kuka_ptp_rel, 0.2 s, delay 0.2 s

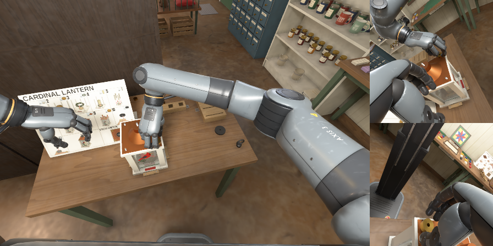R joints 72 14 -68 73 108 -92 -95, 449 106 1074, 0 1 -100, -97 25 0, 30, tips 16 23 124, 26 70 124, 6 70 124, -13 40 67. L joints 94 124 -122 120 -47 46 104, 386 330 1168, -1 1 -100, -50 87 1, 45, tips 17 -16 123, 26 -77 125, 6 -77 125, -13 -40 66. Torso joints 853. Base. Head 1 53. Camera 125 2 1599, 60 1 -80, 2 -100 0

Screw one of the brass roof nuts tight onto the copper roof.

R: PTP_REL {A1 0.04, A2 -0.18, A3 -0.01, A4 -0.21, A5 -0.10, A6 -0.09, A7 -0.37}
R: GRIP(30.2)
L: PTP_REL {A1 0.01, A2 -0.07, A3 -0.09, A4 -0.16, A5 0.16, A6 0.02, A7 -0.20}
